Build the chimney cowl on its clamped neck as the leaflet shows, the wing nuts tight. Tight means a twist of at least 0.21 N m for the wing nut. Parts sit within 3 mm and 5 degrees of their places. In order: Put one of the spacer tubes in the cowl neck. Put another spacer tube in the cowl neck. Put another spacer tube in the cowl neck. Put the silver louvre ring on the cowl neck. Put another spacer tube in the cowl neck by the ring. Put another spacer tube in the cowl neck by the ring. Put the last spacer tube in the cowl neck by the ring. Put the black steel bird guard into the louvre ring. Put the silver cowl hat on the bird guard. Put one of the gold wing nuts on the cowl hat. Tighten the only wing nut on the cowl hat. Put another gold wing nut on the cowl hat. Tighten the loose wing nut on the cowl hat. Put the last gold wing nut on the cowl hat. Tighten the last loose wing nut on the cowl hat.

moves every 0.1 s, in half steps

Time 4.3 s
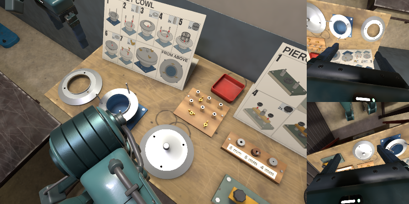C561 R481601263500600500426500567110e524559203 L438589353500600500426500567110e372554322

hold
B502499505
B507496518
B514491536
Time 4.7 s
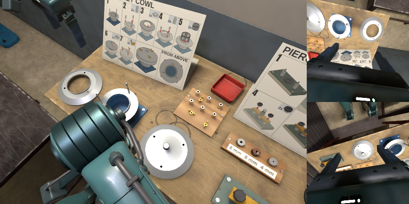C561 R481601266500600500423500564110e525559206 L435589355500600500423500564110e371554322

B521487552
B526485563
B528485568
B527485568
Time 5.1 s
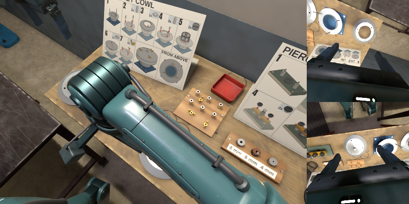C561 R482601282500600500413500549110e535559229 L420590362500600500413500549110e364554318

B524486562
B519489550
B513492533
B506496515
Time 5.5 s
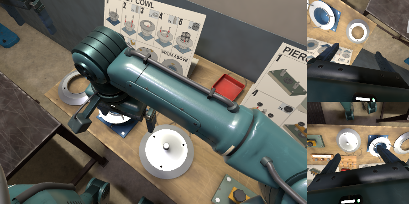C561 R480601294500600500407500538110e540559251 L409590365500600500407500538110e358554313

hold
hold
hold
hold
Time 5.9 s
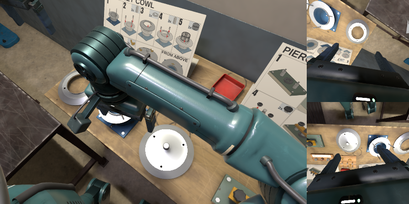C561 R480601293500600500407500538110e541559252 L409589364500600500407500538110e358554313

hold
hold
R511510506500502500494 L498512502500498500496
R524522516500502500479 L495528503500498500486
R544542529500506500500 L491552507500496500500
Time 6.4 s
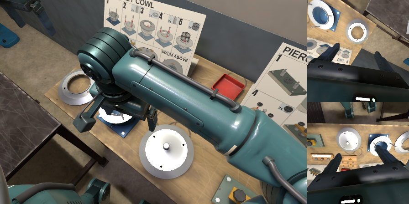C561 R482603295500600500408500539099e542561251 L408592364500600500407500537101e357555313

R559556538500508500473 L486572510500494500482
R570566544500508500500 L484588512500492500500
R575568549500508500475 L484594512500490500485
R577570549500510500500 L484598512500490500500
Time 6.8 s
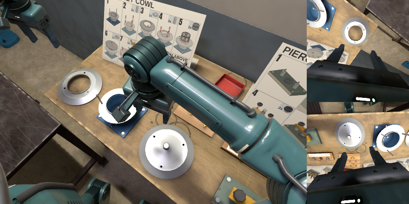C561 R496616304500600500410500544063e548570251 L405609367500600500405500532074e351562315

R577570549500510498477e519536497 L482600511500490500494e475550514
R575570549500510498500e514532498 L482598511500490500500e475560516
R577570549502510498485e512536502 L482598513500490500500
R577572549502510500500e509536506 L484592512500492500500
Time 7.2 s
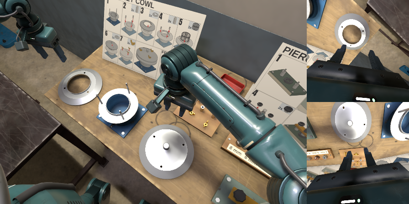C561 R512631314500600500414500550032e551578251 L402630369500600500403500525068e347573318

R577572549500510500500e504538513 L486580510500494500500
R575570549500510500500e499536518 L489560506500494498500
R575570549500508498500 L491540505
R571566548502508498500 L495518503
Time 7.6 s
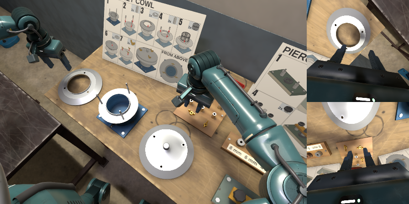C561 R528645325500600499417500556032e551585254 L399643371500600500402500521068e345578319

R566562543502508500500
R549546534502506500500
R533530523502504498500
R514512512
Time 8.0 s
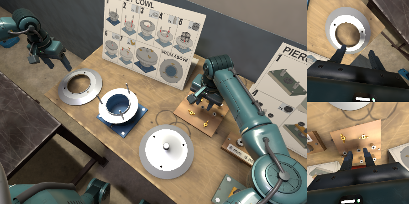C561 R539656332500600500420500560032e549592258 L399644371500600500402500521068e345578319

R503504505500502500500
hold
R498500500500500500500
R500502500500500500492
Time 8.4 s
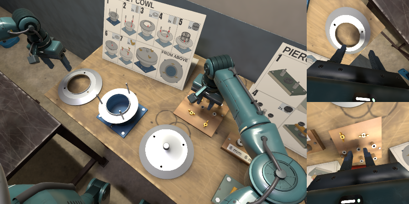C561 R539656332500600500420500560032e549592259 L399644371500600500402500521068e345578319

R500510500
R498520502500500500493
R495532503
R497538504
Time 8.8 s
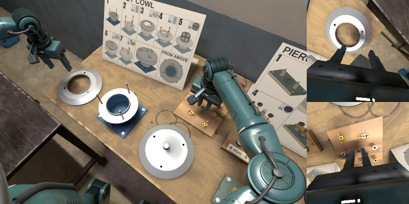C561 R539660333500600500420500560021e549594259 L399644371500600500402500521068e345578319

R498530502
R500516500
R500506500
hold
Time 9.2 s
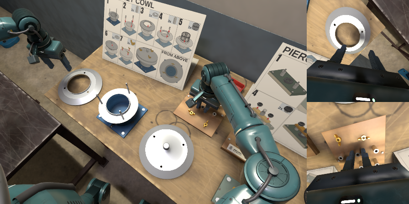C561 R539664333500600500420500560021e548596260 L399644371500600500402500521068e345578319

hold
R500500500500500500487
hold
hold
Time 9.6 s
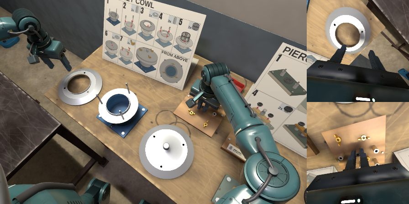C561 R539664333500600500420500560013e548596260 L399644371500600500402500521068e345578319

hold
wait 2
R500490500
R498478500
R492456501e498470498
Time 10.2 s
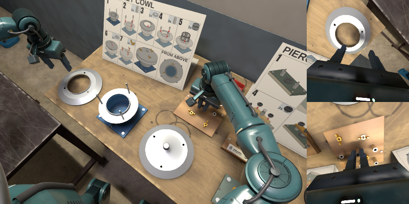C561 R538662333500600500420500560012e549596260 L399644371500600500402500521068e345578319

R482442501e496462497
R457434501e493466503
R433438501e489472508
R415444501e481470515
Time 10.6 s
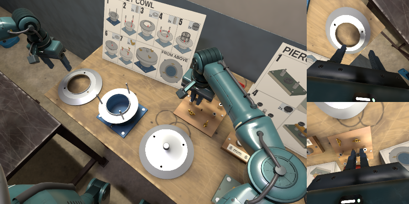C561 R528648333500600500420500560012e547589260 L399644371500600500402500521068e345578319

R405450501e477470519
R403452501e472472524
R400452502e468472525
R402454503e463472527
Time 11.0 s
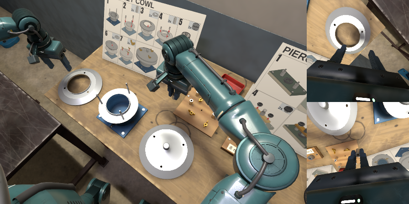C561 R508638333500600500420500560012e541582265 L399644371500600500402500521068e345578319

R400452502e457470530
R401454500
R401456500
R398466502
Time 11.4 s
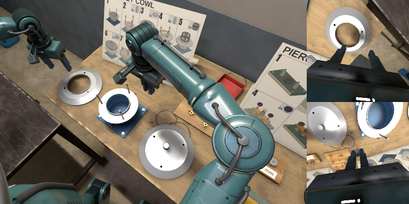C561 R487629333500600500420501560012e532577271 L399644371500600500402500521068e345578319

R396476502
R392490501e436486532
R392496501e430488531
R392500503e426496531
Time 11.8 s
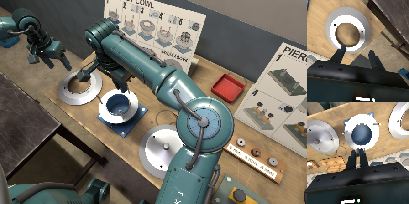C561 R465627333501600499420501560012e518574278 L399644371500600500402500521068e345578319

R392500501e425500528
R403504501e430500521
R419508501
R447510502
